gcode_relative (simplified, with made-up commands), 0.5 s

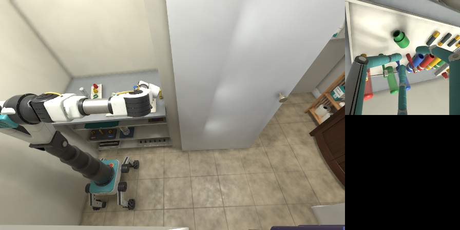R 417 -464 76, 41 46 -79, 8 84 54, 32, tips 0 -8 200, 33 19 201, -19 11 201. Base. Camera -407 -776 998, 59 7 -81, -2 -100 -9

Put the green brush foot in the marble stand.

G91 G1 X4.2 Y-4.9 Z-38.3 A-0.6 B-0.2 C1.5 S32.0
M100 (index) 8.9 4.7 -1.5
M100 (middle) 8.4 -4.5 -1.2
